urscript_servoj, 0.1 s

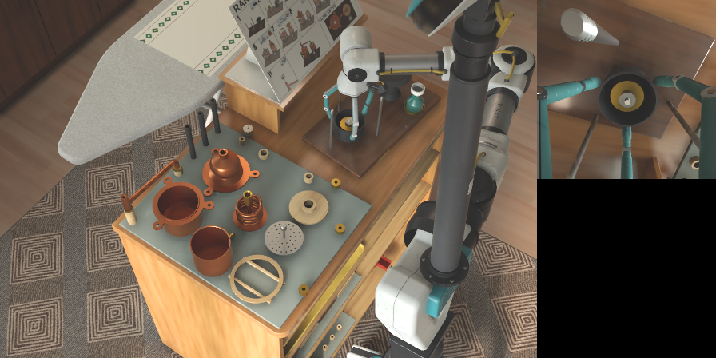R joints 94 83 -91 116 89 -88 -37, 479 -472 57, 0 0 -100, 33 94 0, 89, tips 0 -49 199, 44 26 200, -44 26 200. Torso joints 281. Base. Camera -146 678 1615, 37 -45 -81, -81 -58 -4
servoj([1.6366, 1.4526, -1.5856, 2.0327, 1.5454, -1.5314, -0.6543])
rq_move(126)
set_thumb([0.000, -0.049, 0.199])
set_index([0.044, 0.026, 0.200])
set_middle([-0.044, 0.026, 0.200])
set_torso([0.281])
set_base([0.000, 0.000, 0.0000])

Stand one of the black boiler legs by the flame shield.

rq_move(114)
set_thumb([0.000, -0.055, 0.199])
set_index([0.047, 0.027, 0.200])
set_middle([-0.047, 0.027, 0.200])
